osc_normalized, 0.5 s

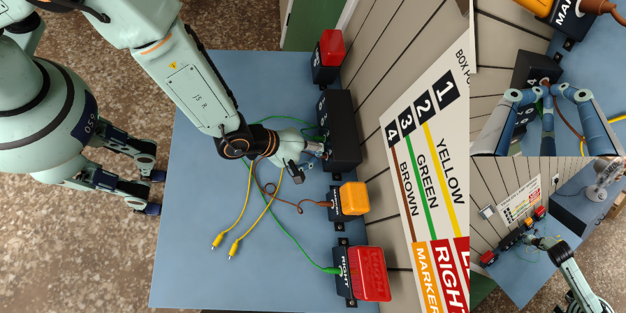R 685 -107 52, 82 10 -56, -57 10 -82, 4, tips 0 -7 144, 9 7 145, -9 6 146. Base. Camera 492 -363 628, -1 39 -92, 100 4 0

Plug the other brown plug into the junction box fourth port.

[-0.058, 0.000, -0.010, 0.000, 0.000, 0.000, 1.00, 0.000, 0.000, 0.000, 0.000, 0.000, 0.000, 0.000, 0.000, 0.000, 0.000, 0.000, 0.000]
